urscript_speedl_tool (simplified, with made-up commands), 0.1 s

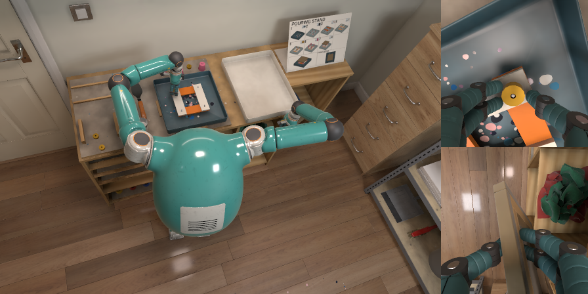R 552 1490 894, 0 100 1, -38 -1 93, 9, tips 0 -13 144, 12 13 146, -12 12 145. L -66 1403 1057, -1 100 0, 15 1 99, 28, tips 0 23 146, 12 -22 146, -12 -22 146. Base. Camera 1476, 11 88 46, 99 -13 0

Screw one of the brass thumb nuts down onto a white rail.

right: speedl(in_tool([0.000, 0.000, 0.000, 0.00, 0.00, 0.00]), a=5)
right: rq_move(254)
right: set_thumb([0.000, 0.000, 0.000])
right: set_index([0.000, 0.000, 0.000])
right: set_middle([0.000, 0.000, 0.000])
left: speedl(in_tool([0.013, -0.001, 0.000, 0.00, 0.02, -2.11]), a=5)
left: rq_move(199)
left: set_thumb([0.000, 0.000, 0.000])
left: set_index([0.000, 0.000, 0.000])
left: set_middle([0.000, 0.000, 0.000])
set_base([0.000, 0.000, 0.00])
